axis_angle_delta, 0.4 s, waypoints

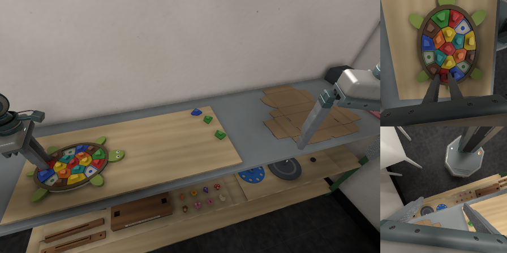R 439 -241 263, 0 0 -100, 0 100 0, 128. L 384 579 42, 0 0 -100, -84 -55 1, 25. Base. Camera 134 18 573, 69 14 -71, 20 -98 0

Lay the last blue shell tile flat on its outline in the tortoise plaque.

right position: 0.0 0.0 0.0; rotation: 0.85 -0.52 0.06 0.1
left position: 1.7 -1.8 2.9; rotation: -0.06 -0.10 -0.99 1.0; gripper: 3.3
base: 0.0 0.0 0.0
